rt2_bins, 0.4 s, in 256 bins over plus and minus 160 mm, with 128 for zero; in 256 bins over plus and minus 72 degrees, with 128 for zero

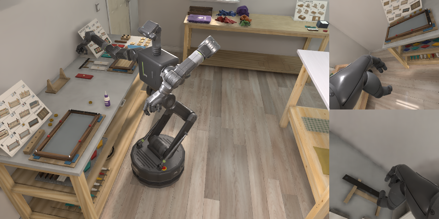R 210 -877 99, 0 0 -100, 64 -77 0, 16, tips 17 25 106, 17 68 108, 6 43 74, -10 40 66, -22 39 59. L 331 393 272, 0 0 -100, -95 30 0, 46, tips 15 -16 124, 24 -77 125, 6 -77 125, -10 -40 66, -22 -39 60. Base. Camera 959 1250 1119, -50 -61 -62, -78 63 1

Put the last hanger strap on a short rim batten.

0 128 129 111 128 128 128 213 128 128 128 128 128 128 128 128 128 128 128 128 128 128 128 128 128 128 128 128 128 133 128 128 128 128 128 128 128 128 128 128 128 128 128 128 128 128 128 128
